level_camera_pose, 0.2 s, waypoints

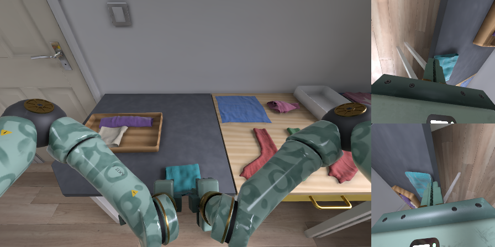R 31 478 204, -25 78 57, 2 60 -80, 3. L -55 483 201, 0 82 57, -1 -57 82, 3. Base. Head 0 42. Camera 501, 0 67 74, 100 0 0
R508619301475578557502560420003 L486621300500582557499443582003 B500500500 E500500

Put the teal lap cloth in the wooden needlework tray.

R508617301475578557502559420000 L486619300499583556500444583000 E496502
